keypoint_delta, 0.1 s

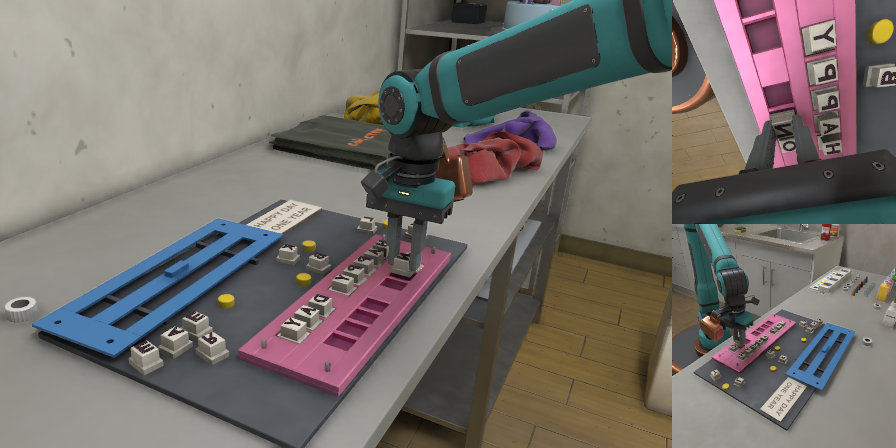R 112 387 776, 0 100 -1, -88 0 47, 22. Camera 437, 1 40 92, 100 -4 0

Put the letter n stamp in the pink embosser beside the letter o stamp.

R500511500481500510520500490
